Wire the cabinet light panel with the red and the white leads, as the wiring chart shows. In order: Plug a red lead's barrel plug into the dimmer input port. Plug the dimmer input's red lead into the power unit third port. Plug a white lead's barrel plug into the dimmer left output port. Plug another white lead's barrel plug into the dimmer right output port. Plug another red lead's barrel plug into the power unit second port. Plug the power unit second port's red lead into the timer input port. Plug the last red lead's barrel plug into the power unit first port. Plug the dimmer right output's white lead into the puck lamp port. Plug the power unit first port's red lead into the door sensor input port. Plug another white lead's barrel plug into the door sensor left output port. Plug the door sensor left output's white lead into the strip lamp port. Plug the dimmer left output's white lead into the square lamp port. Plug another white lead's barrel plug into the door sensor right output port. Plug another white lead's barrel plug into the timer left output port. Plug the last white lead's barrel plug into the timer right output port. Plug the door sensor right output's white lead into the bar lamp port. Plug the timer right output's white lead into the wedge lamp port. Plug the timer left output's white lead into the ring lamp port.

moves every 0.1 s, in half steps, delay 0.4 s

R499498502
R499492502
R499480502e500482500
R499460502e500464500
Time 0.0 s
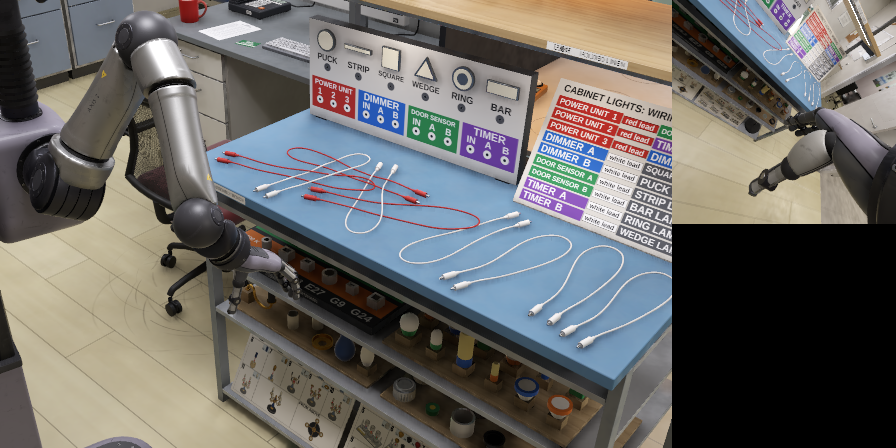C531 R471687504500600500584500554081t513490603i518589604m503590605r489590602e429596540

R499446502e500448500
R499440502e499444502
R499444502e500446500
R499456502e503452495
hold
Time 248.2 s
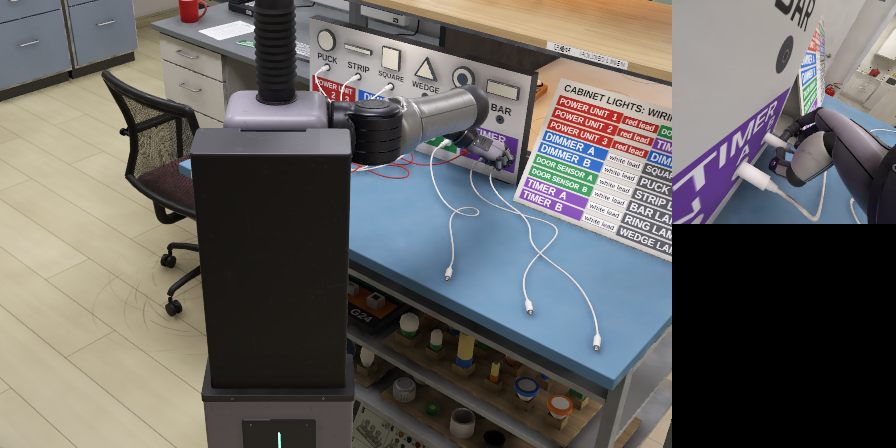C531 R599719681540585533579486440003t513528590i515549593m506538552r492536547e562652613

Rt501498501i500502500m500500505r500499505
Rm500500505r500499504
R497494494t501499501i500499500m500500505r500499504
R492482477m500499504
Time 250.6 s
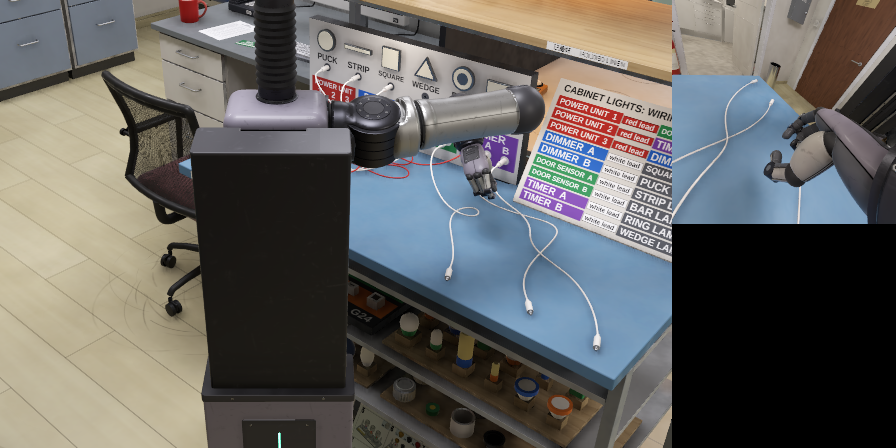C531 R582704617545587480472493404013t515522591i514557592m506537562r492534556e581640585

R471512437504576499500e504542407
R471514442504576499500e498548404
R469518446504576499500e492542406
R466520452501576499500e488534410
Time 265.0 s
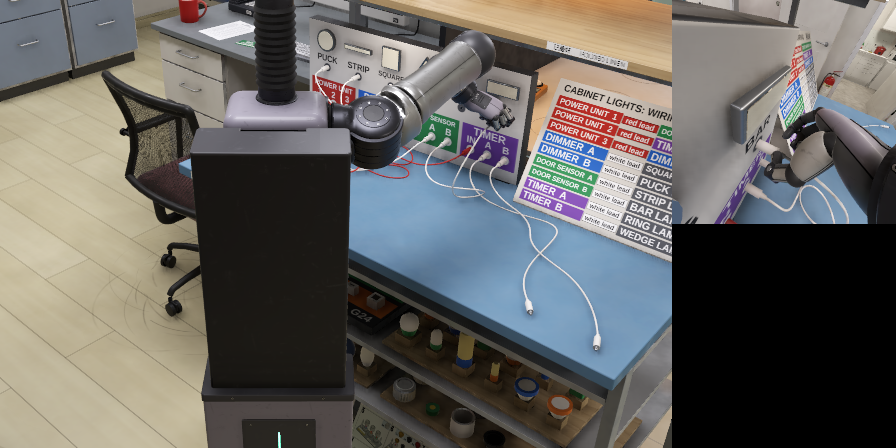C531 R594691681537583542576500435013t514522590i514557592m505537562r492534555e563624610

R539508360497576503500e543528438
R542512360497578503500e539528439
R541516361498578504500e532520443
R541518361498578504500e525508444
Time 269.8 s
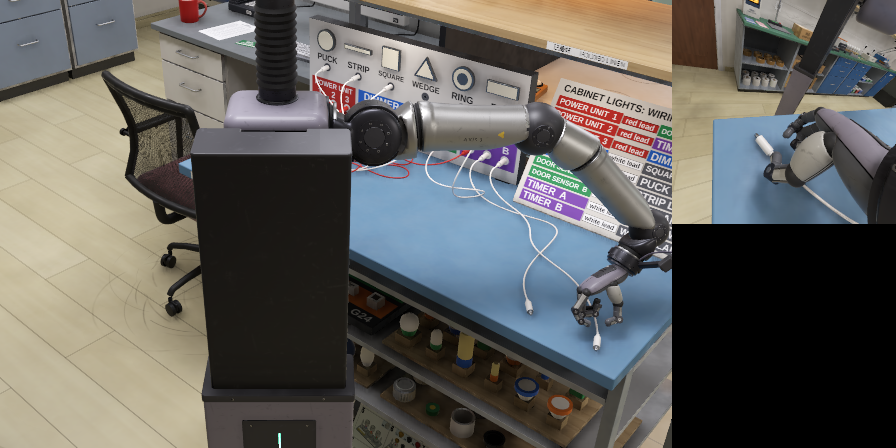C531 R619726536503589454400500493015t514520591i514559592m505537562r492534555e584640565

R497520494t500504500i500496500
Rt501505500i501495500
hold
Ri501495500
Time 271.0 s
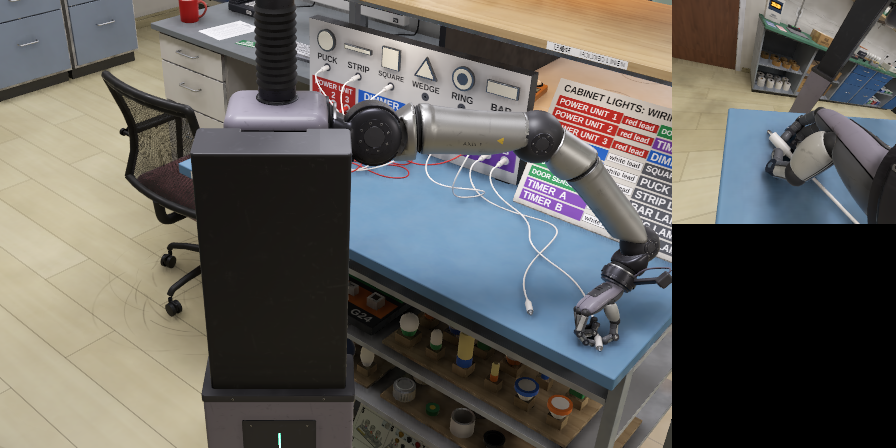C531 R619732532508589456402500481006t515525590i515550592m505537562r492534555e585644564

R499496501m500500497
R497488503t503515493i502486492m500500497r500500498
R495476507t503510496i501490495r500500498
R487460518t502508497i501492496m500500497r500500498e498456524
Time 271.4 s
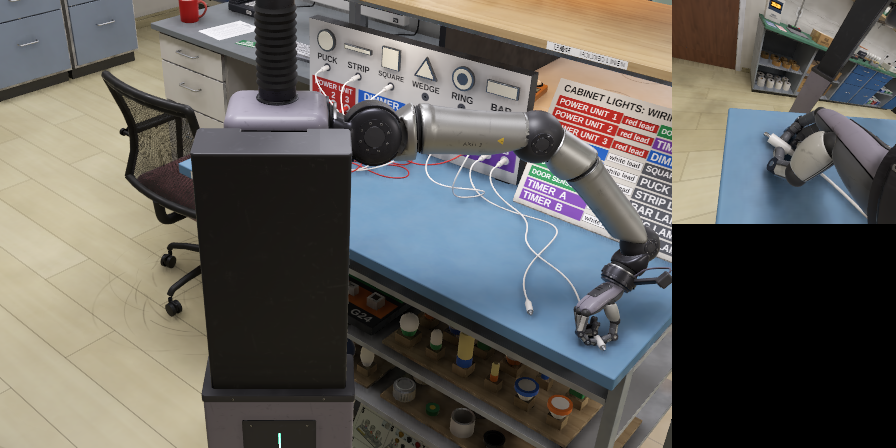C531 R619732532508589456402500481002t514528589i517547590m506537561r492534554e585644564

R478446532499494499500r500500498
R460438554500478500500i502491495m500500497r500500498
R446434577500460500500
R430432598500444500500t502508497m500500498r500501498
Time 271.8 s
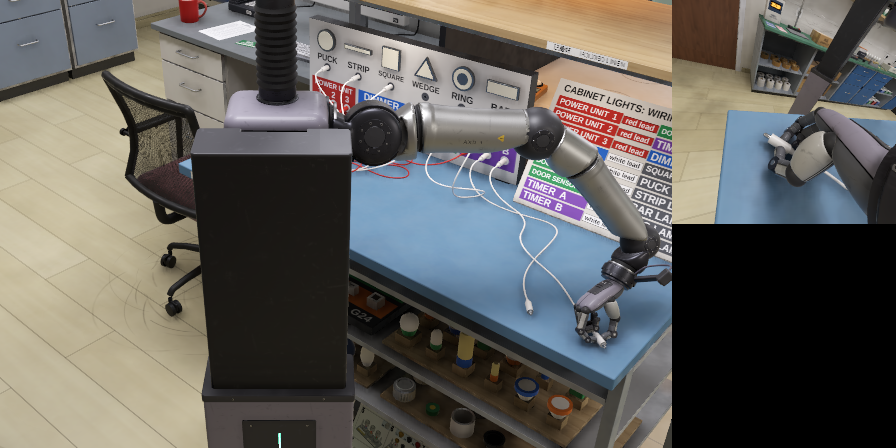C531 R618731532508589456402500481001t514528589i515547591m506537557r492534551e585642565

R419434613500434500500t502510496i501489494m500501498
R412440623500428500500t503512494i501487492
R409446625499426501500t503515492i502485490r500501499
R407452627499428501500t503517491i504484489
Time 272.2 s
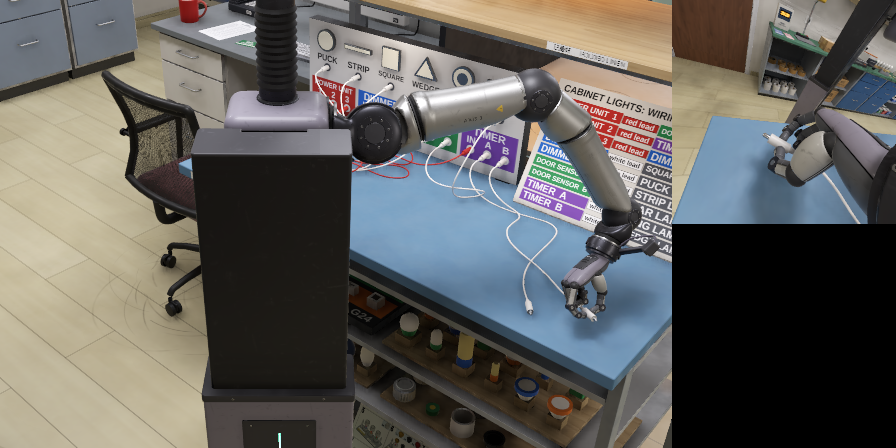C531 R613721541515589458405501468001t514528589i517547591m506537554r492534549e583628572

R407454627499428501500t503518489i504483487r500501499
R407458627500428500500t503519489i504482487e410442573
R407462627500428500500e405450569
R407466627500428500500e404460561
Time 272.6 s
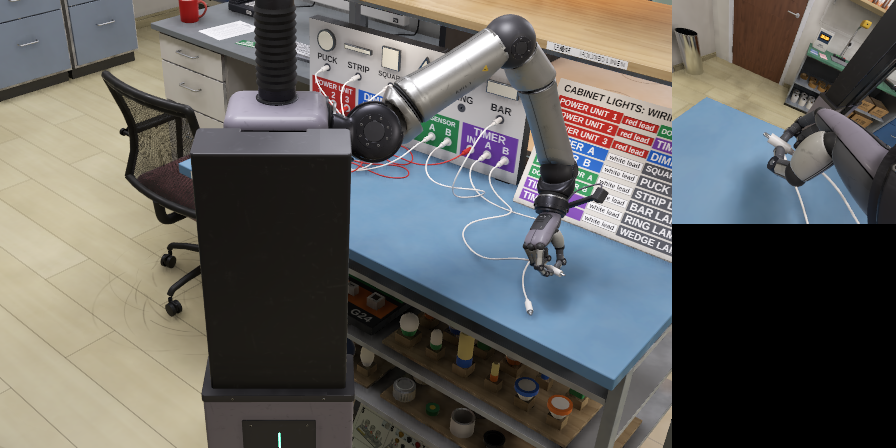C531 R600711561531589467425501433002t515528589i516547591m506538553r492535548e572609585

R409468628499428501500e408466550
R409468628499428501500e409472543
R410470630500428500500e411476536
R410472630501426501500e414480531
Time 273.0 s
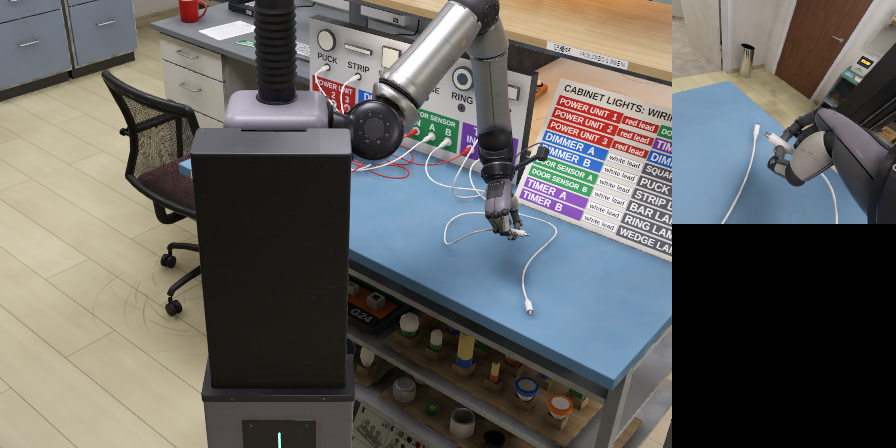C531 R585705583542589481458501409001t515529589i516547591m506538553r492536547e558598597

R410474630501426501500
R410474627501426501500
R412476625500426500500
R415480623500424500500
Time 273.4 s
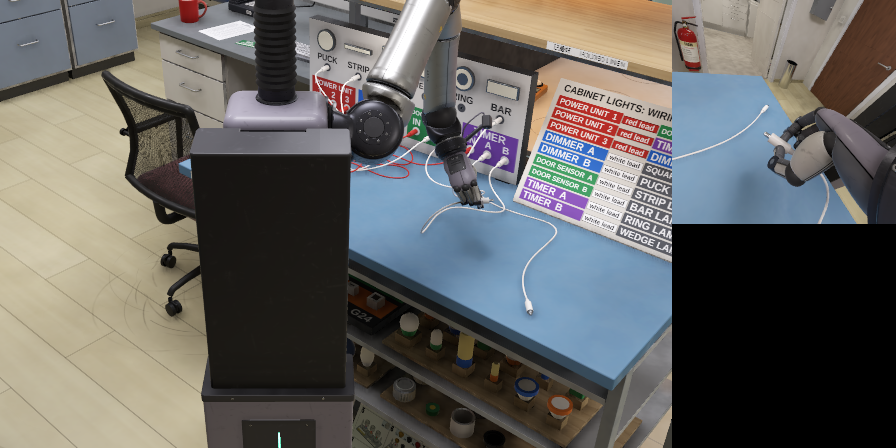C531 R571700605546589499498500400001t515529589i516547591m506538553r492536547e542593605

R419482619500424500500
R430486603500430500500
R440488588500440500500
R452494569501456501500e464502506
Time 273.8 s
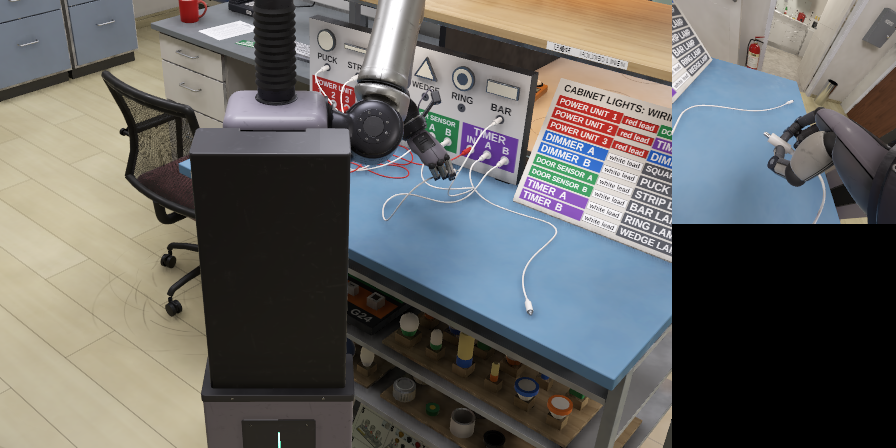C531 R557696627542589518539500408001t515529589i516547591m506538553r492536547e529591609

R464496552501470501500t503515492i504485489e474506508
R476498533t502510495i502489493m500500499r500501499
R487498515501492499500t502507497i502492495
R494498505
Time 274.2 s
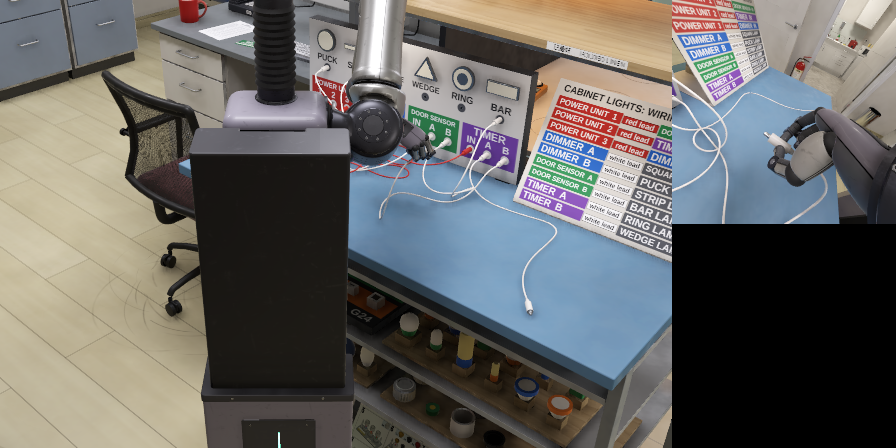C531 R545694644532589532571500430001t515529589i516547591m506538553r492536547e521591611

Ri501491495
hold
hold
hold
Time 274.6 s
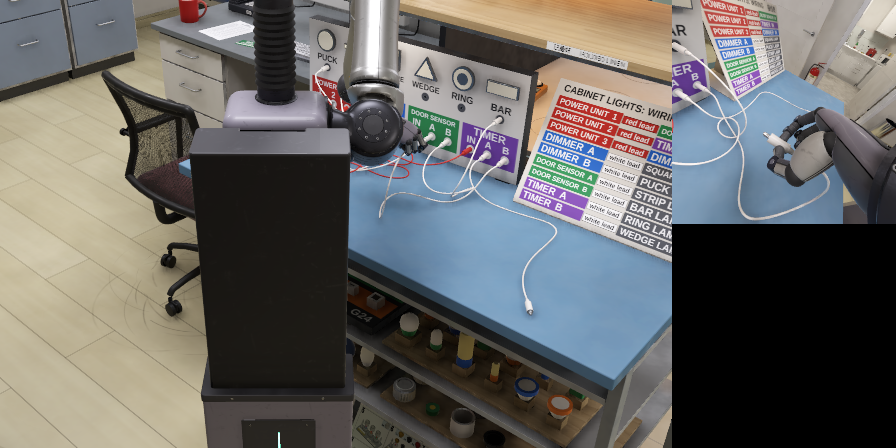C531 R542694650529589535578500437002t515528589i517547592m506538552r492537546e517592612

hold
R500500497
hold
hold
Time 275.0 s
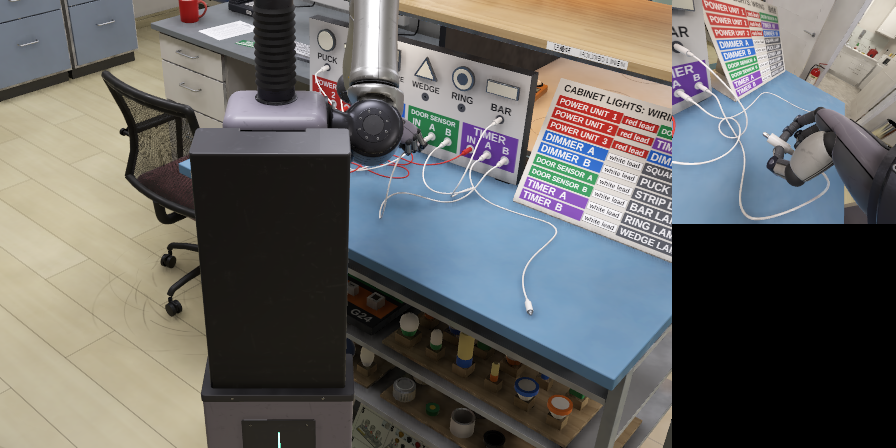C531 R542693650529589536578500437002t515528589i516547592m506538552r492537546e517592612

hold
R497498497
B501501500
B506506500
B516517500
B527529500
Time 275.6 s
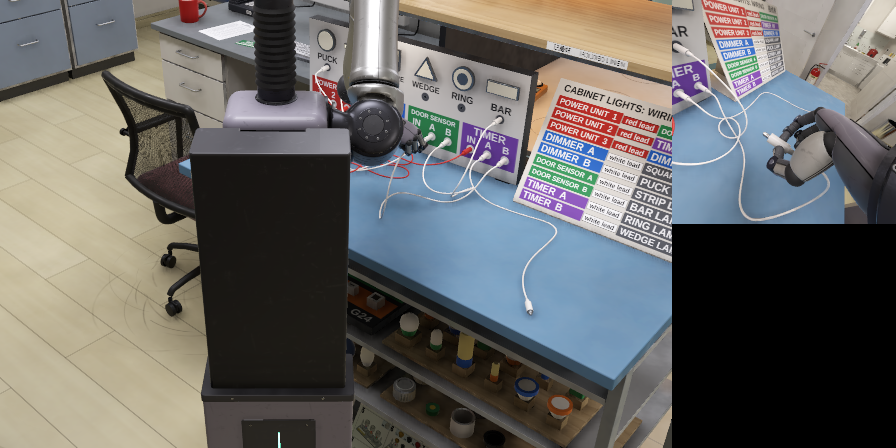C531 R542694650529589536578500437002t515528589i516547592m506538552r492537546e517592612

B535537500
B538540500
B537539500
B531533500
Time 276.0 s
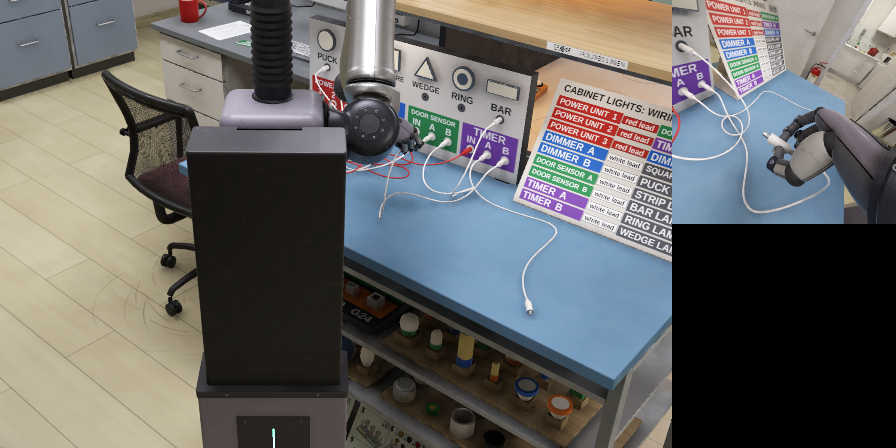C531 R538693652529589536578501437002t515528589i516547592m506538552r492537546e514592614

B521523500
B510510500
hold
hold
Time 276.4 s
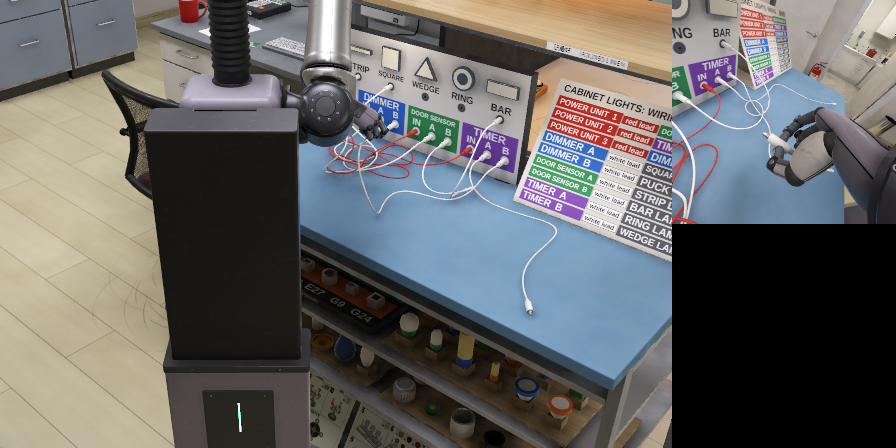C531 R520694669529589536578500437002t515528589i516547592m506538552r492537546e497592629

hold
R497500503
hold
hold
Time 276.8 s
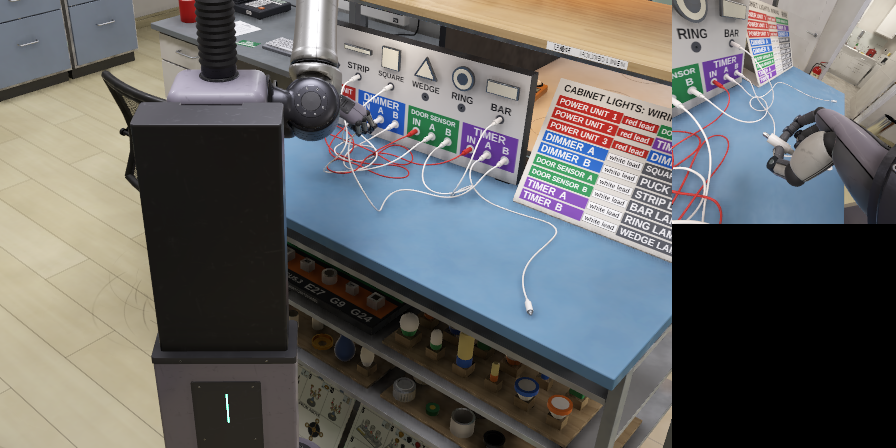C531 R516693673529589536578500437002t515528589i516547592m506538552r492537546e491592635

hold
R512498513
R524496532
R540494555
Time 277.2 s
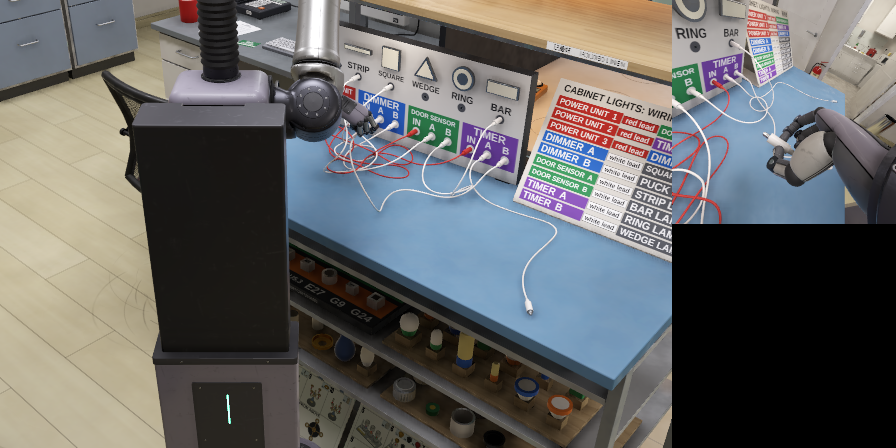C531 R516694673529589536578500437002t515528589i516547592m506538552r492537546e492592635

R553496571
R566496586
R577496598500500500500
R581496605t502511496i501489493m500500501r500499501
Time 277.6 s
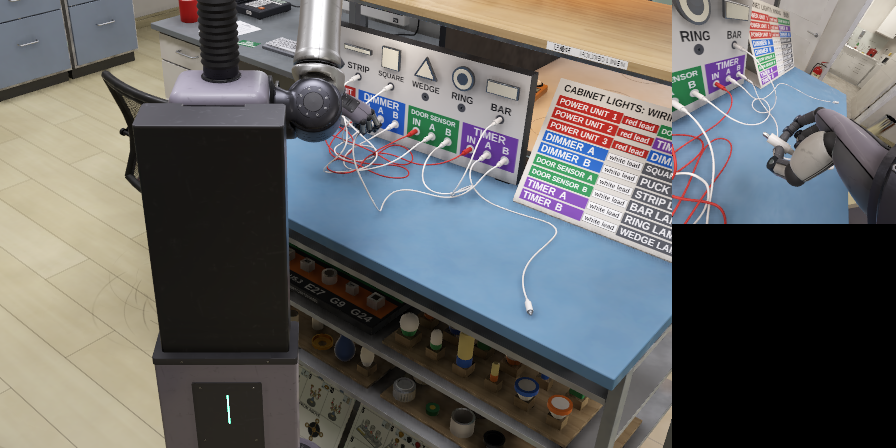C531 R519693676529589536578500437002t515528589i516547592m506538552r492537546e493593635

R582498606t503513495i502487491
R578500599t503515493i502485489
R570500588t503516491i502483487
R557502570t503518490i504482486
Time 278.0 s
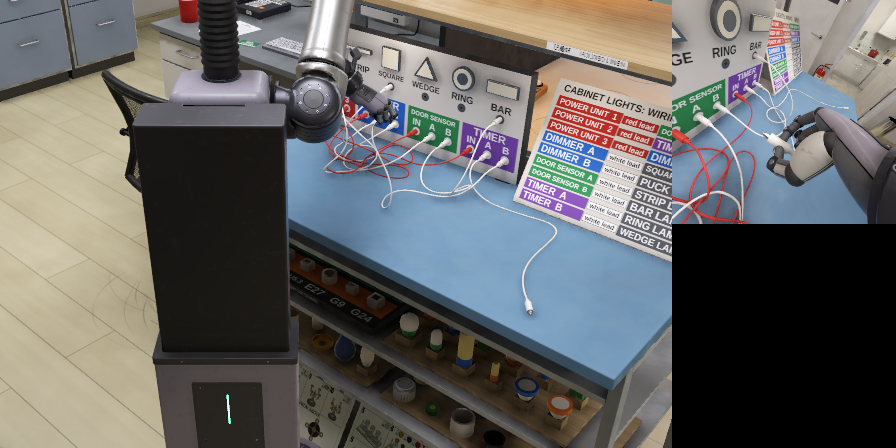C531 R530693690529589535578500437002t515528589i516547592m506538552r492537546e499598640

R543502555t503519489
R528502536i504482486
R516500523
R508498512t502517491i504483487
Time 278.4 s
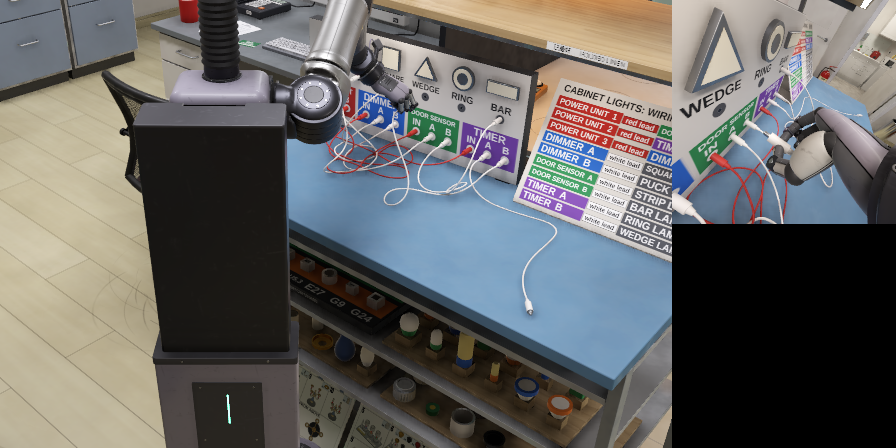C531 R543693706529589535577500437002t516529589i516547591m506538553r492536547e506609645

Rt501513494i503487491m500500499r500501499
Rt500508497i502491494
Rt500507497
hold
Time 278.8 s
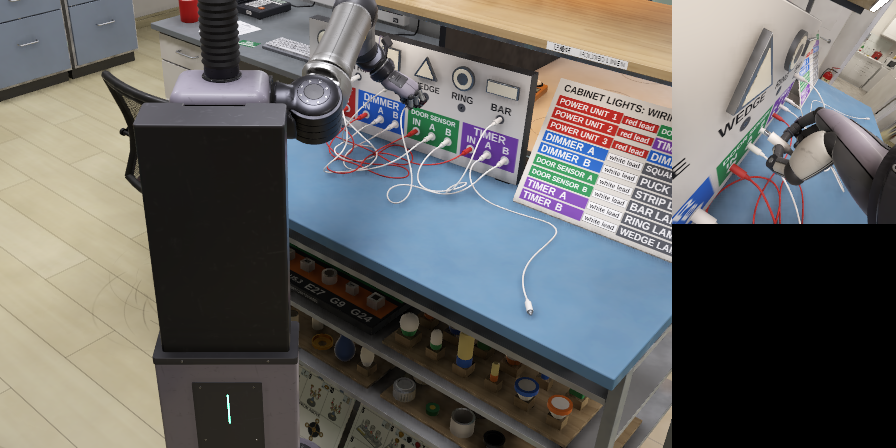C531 R548694713529589535578500437001t517529589i516547591m506538553r492536547e508616648

hold
hold
hold
R497496497
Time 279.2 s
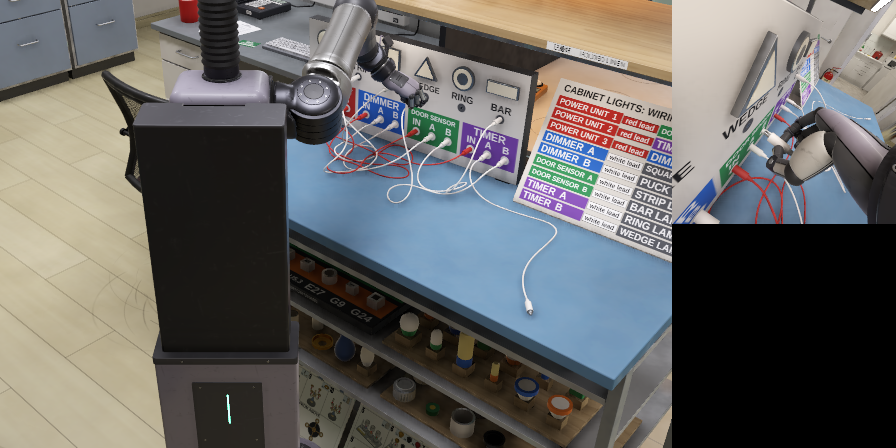C531 R548694713529589536578500437002t516528590i516547591m506538552r492537546e508617649

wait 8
R508500509494490505500
R518500519488484508500
R522500521488484508500
R518500519494490505500
R511498512500496500500
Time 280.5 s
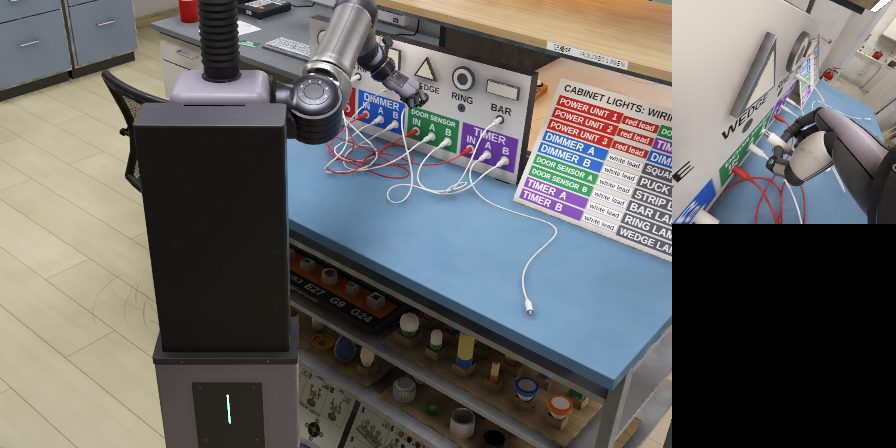C531 R548694713529589536578500437002t516528590i516547591m506538552r492537546e508617648

R507498510506498497500
R504496507507498496500
R503494506507500496500
R501494501504500496500
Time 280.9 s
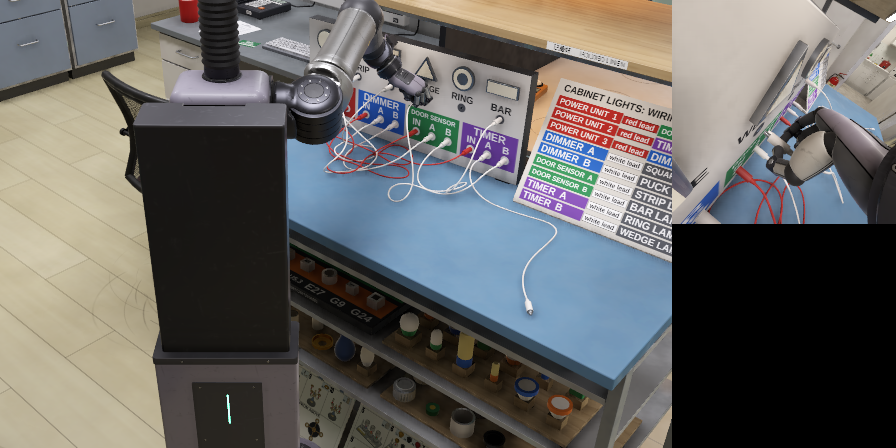C531 R551694716522592533582500443002t516528590i516547591m506538552r492537546e511620649

R500496503503500497500t501511496i502490494m500500501r500499501
Rt502513494i503488492
Rt502515493i503486491
Rt503517491i504484489
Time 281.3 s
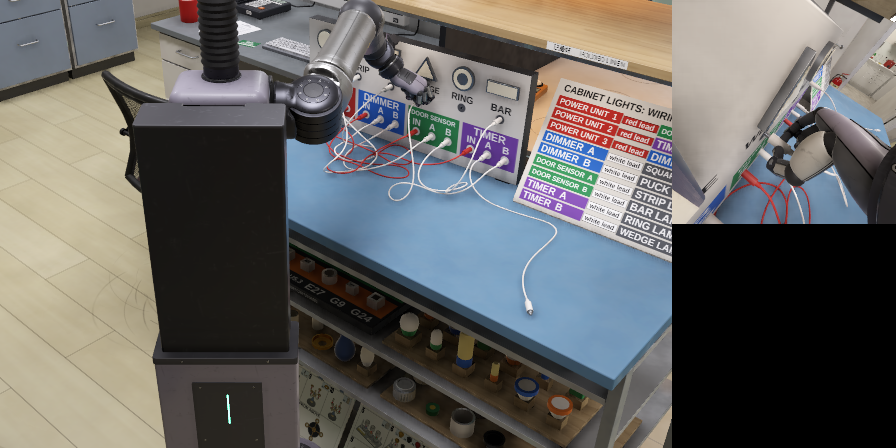C531 R552694718523591535583500444002t516528590i516547591m506538552r492537546e511621649

Rt503518490i504483487
R500498503504502496500t503519489i504482486
R501498504512508492500
R501498507516510488500
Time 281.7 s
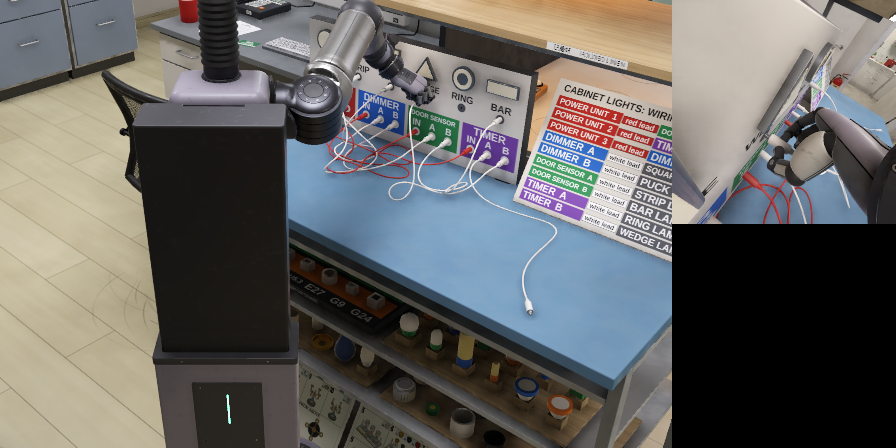C531 R552694718525590536583500444002t515528590i516547591m506538553r492536547e510621649

R502496511517508489500
R505496514515502489500
R506496516
R506496519
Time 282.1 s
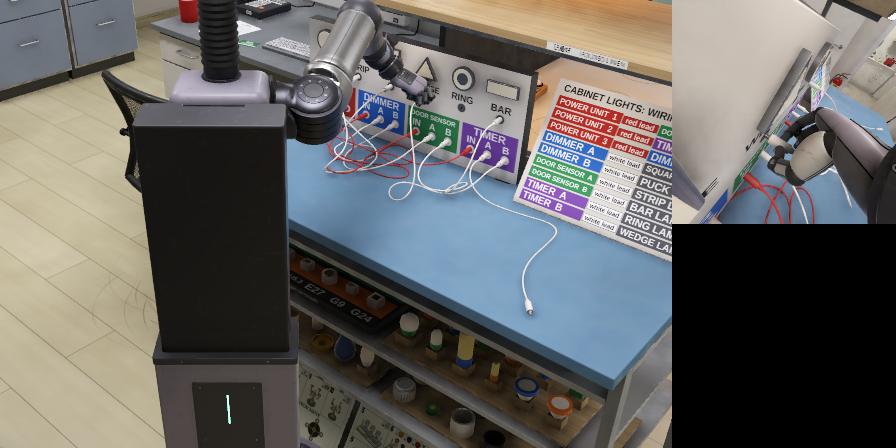C531 R552694718526589538582500443001t515529589i516547591m506538553r492536547e510621649

R508494520t505520488i505480486
R508496523
R509496522
hold
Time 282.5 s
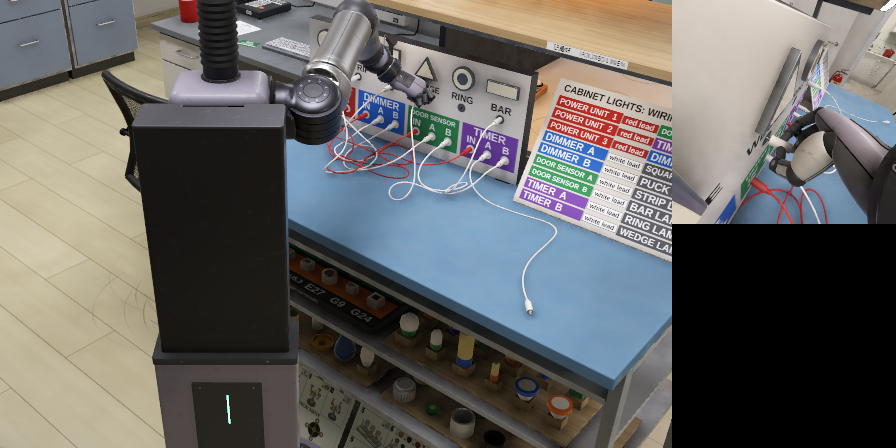C531 R553694719532584544580500440001t513529589i516547591m506538553r492536547e508621650

R502498511t506520488i505479484
R498498504
R497498500e492490500
R494498497500500500500
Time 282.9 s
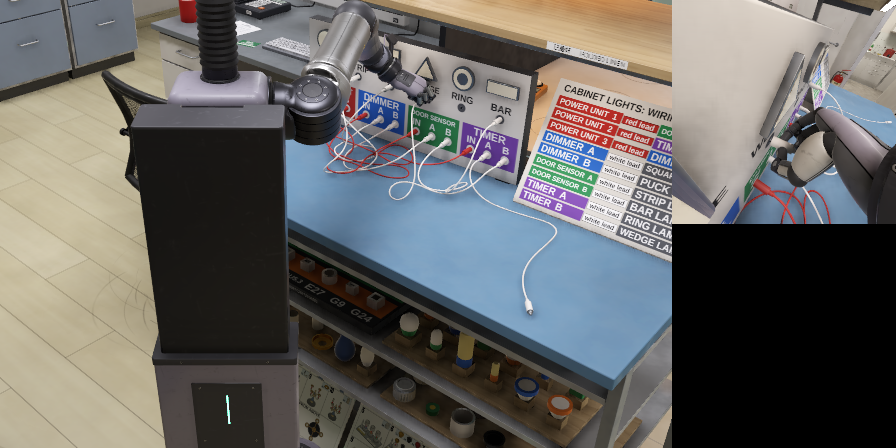C531 R554694720533583544580500440001t511530589i515548592m506538553r492536547e508623651

R494498497
hold
hold
hold
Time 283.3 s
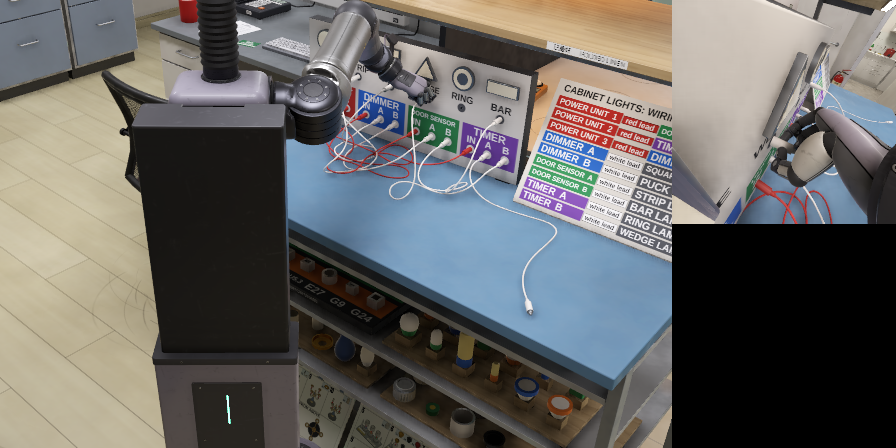C531 R554694720533583544580500440001t511530589i515548592m506538553r492536547e508622650

Rt505519488i505480485
Rt504511495i503489492m500499503r500499503
Rt502499499i500502498m500500506r500499505
Rt502493502i499509500m500499508r500498508
Rt502492502i499510500m500499507
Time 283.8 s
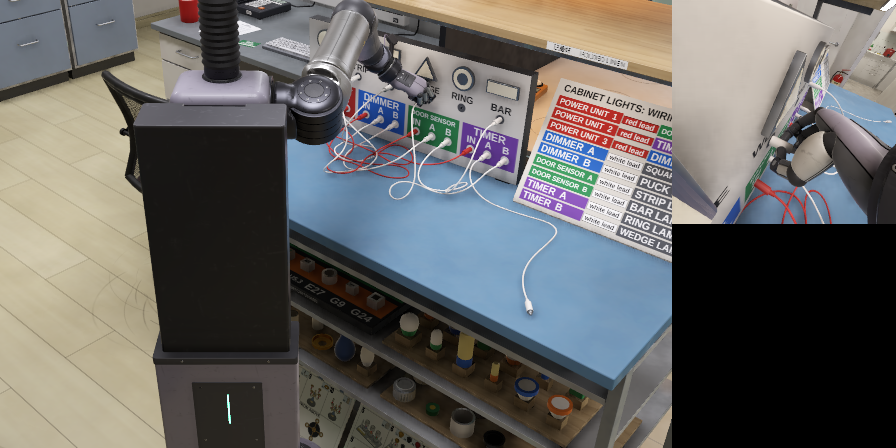C531 R554694720533583544580500440001t512530589i515548592m506538553r492536547e507622650

R497498497t501492502i499509500
Rt500497500i499503500m499500502r500500502
Rm499501502
R499492493i500498500
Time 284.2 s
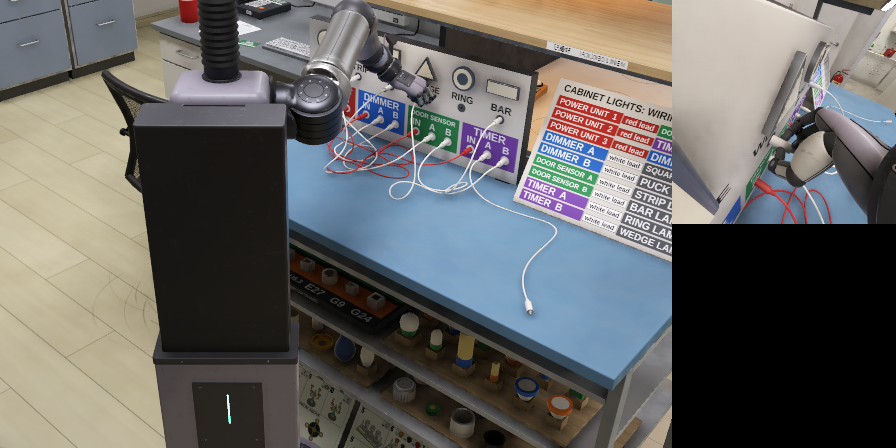C531 R553694720533583544580500440006t514526590i515553591m506537559r492534553e507622650

R501476480
R506460459
R514452430500504500500
R521458399500514500500
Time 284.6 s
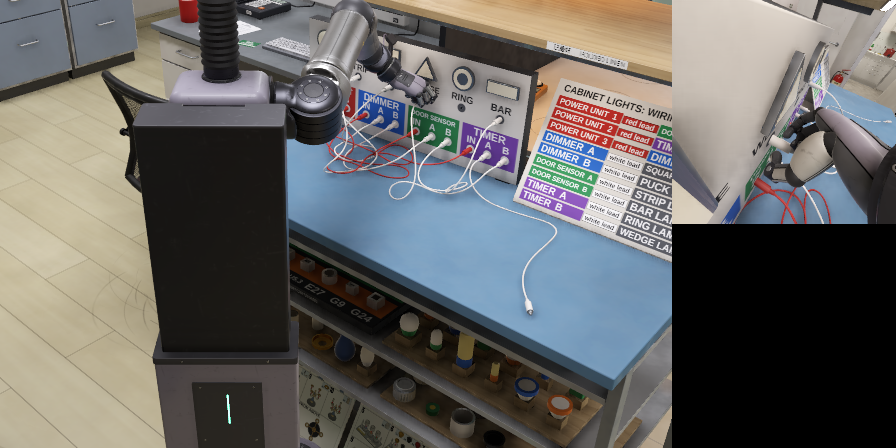C531 R553694720533583544580500440013t514521591i514558592m505536562r492534556e507621650

R530470374499530501500
R537482357497546503500t500498500i500502500e520440454
R541492347497556503500
R543500343497562503500
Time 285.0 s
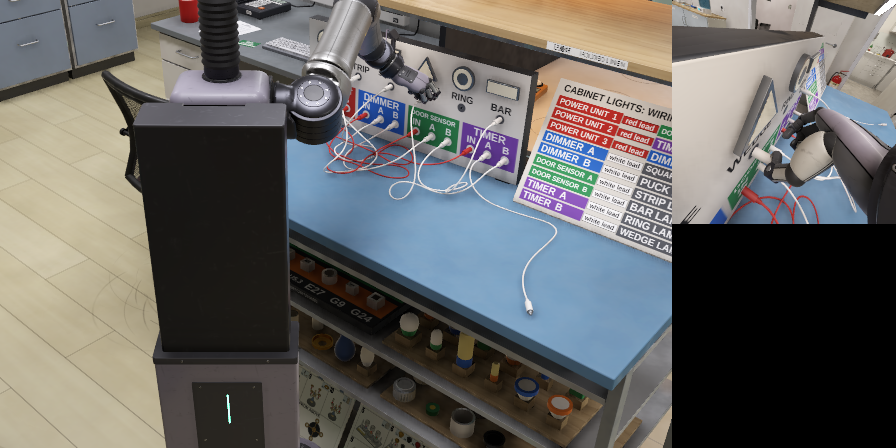C531 R555688713533583544580500440013t514522591i514557592m505537563r492534556e508614647

R541508342497564503500
R543512343497564503500
R543516343497564503500e541486465
R543518343497564503500e544490465
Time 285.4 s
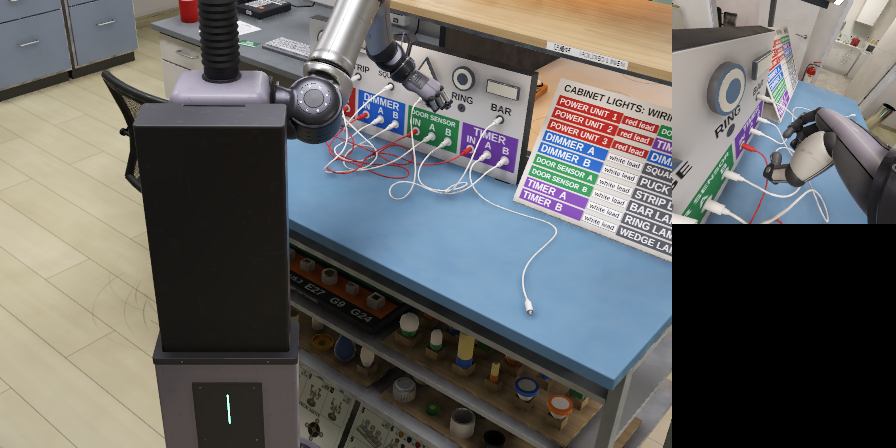C531 R561686690542584534563500422015t514520591i514559592m505537563r492534556e512602639

R541522344498564504500e547496462
R543526346498564504500e552502460
R543528346498564504500e557508458
R543530346500564503500e558512457
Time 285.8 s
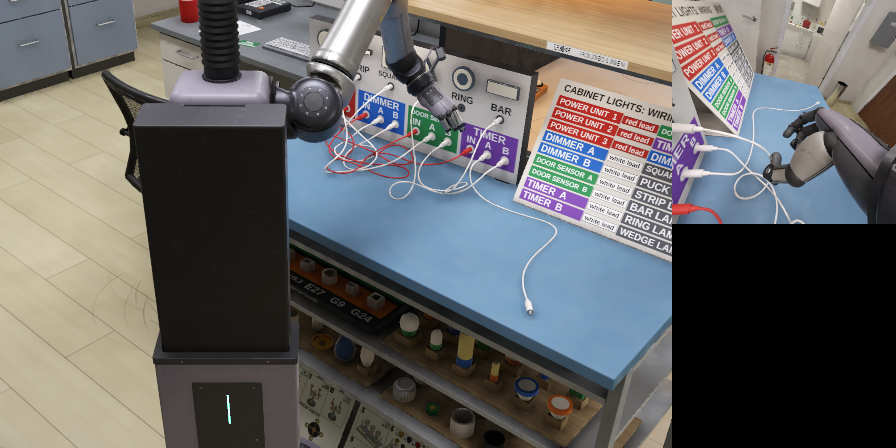C531 R569688664549585517532501405016t514520591i514559592m505537563r492534556e518598632

R541532347500564503500
R538536347500566503500
R538538347500566503500
R537542349500566503500
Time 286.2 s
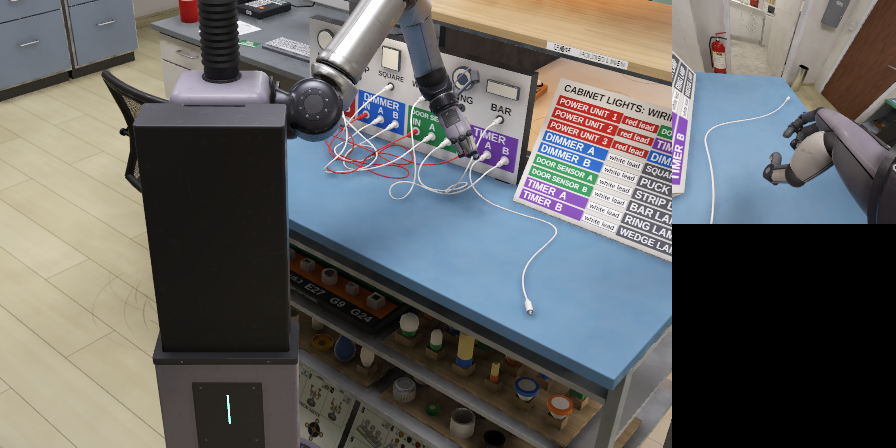C531 R576692638550587499497500400016t514520591i514559592m505537563r492534556e526598626

R537544349500566503500
R533550350500566503500
R531554351503566503500
R527558358503564503500
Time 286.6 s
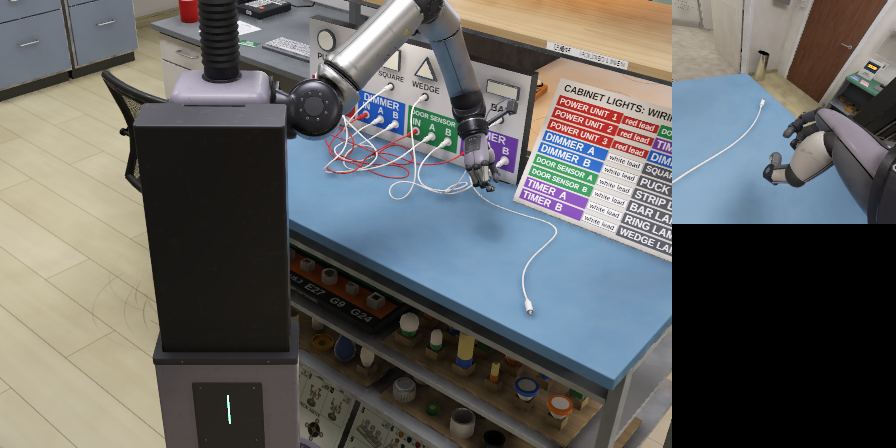C531 R583698613545587481461501408016t514520591i514559592m505537563r492534556e536601618

R520560369501560501500
R511560389501552501500
R500556412500538500500
R495548436500524500500
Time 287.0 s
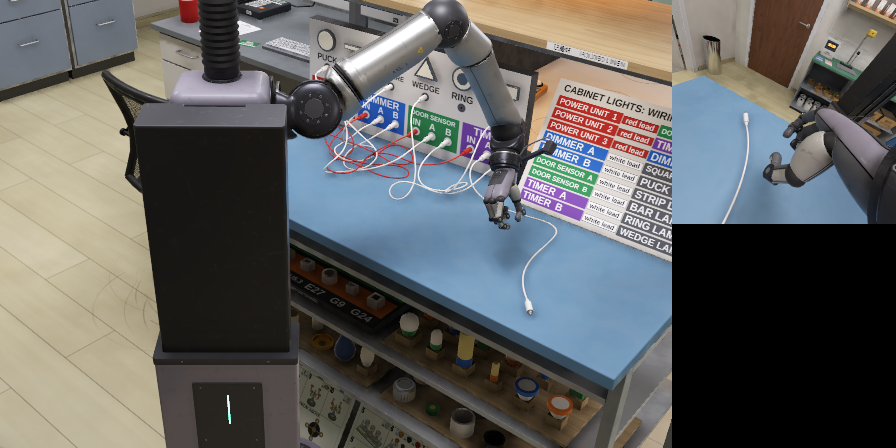C531 R589707588533589467429500429016t514520591i514559592m505537563r492534556e547609608

R492536459
R492524477
R493512490
hold
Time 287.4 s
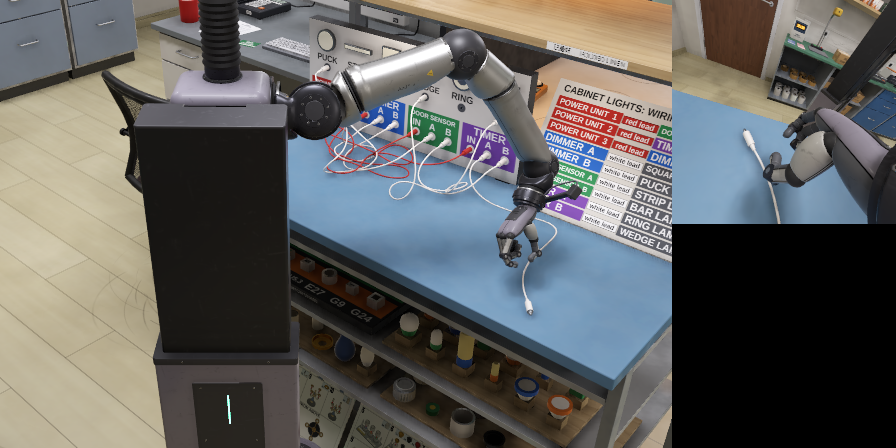C531 R591717570522589460412500452016t514520591i514559592m505537563r492534556e554620599

hold
hold
hold
hold
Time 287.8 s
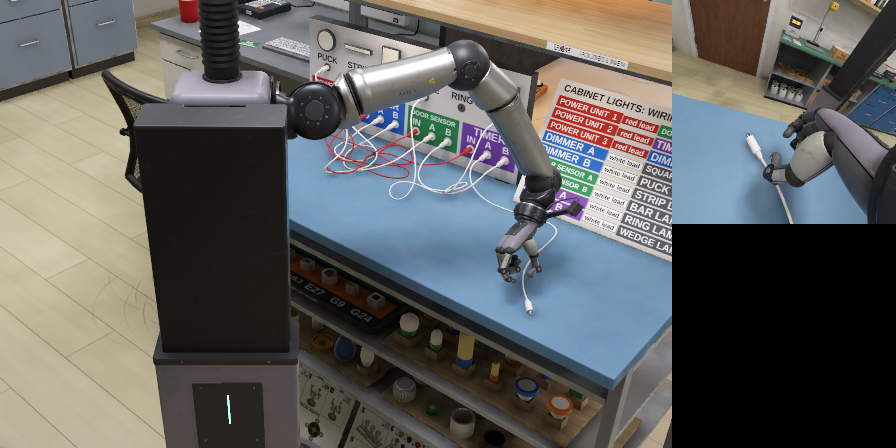C531 R590721566520589459411500455016t514520591i514559592m505537563r492534556e556624597

hold
R498498504
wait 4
R503508489
R508518476
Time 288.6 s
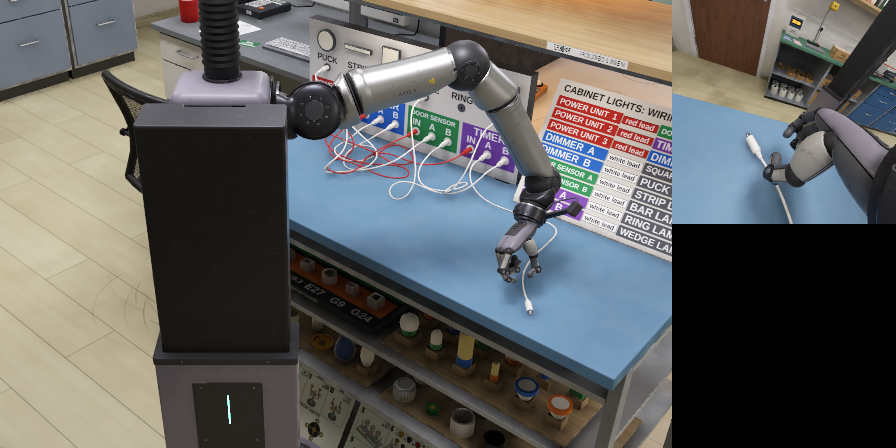C531 R590721566520589459411500455016t514520591i514559592m505537563r492534556e556624597

R513534467
R516542464
R512546469
R508542479
R503532489
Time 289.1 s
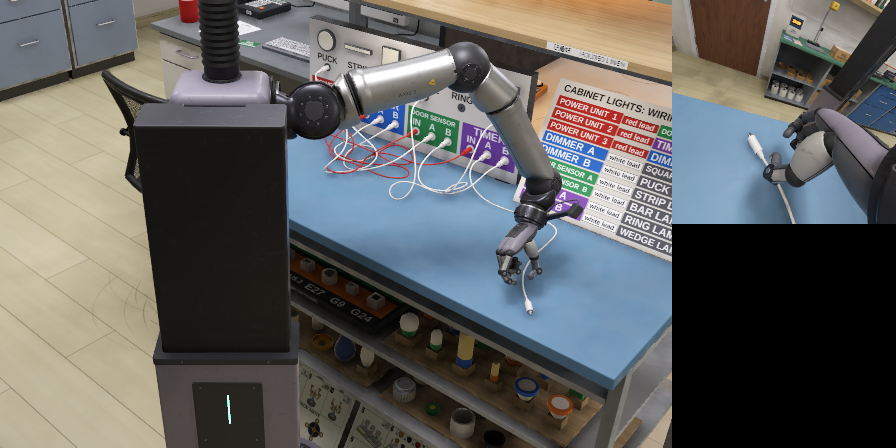C531 R590722565520589459411500454016t514520591i514559592m505537563r492534556e557626596

R500520494t500504500i500496500
R499510499t500505500i500495500
R499504501
Ri501495500
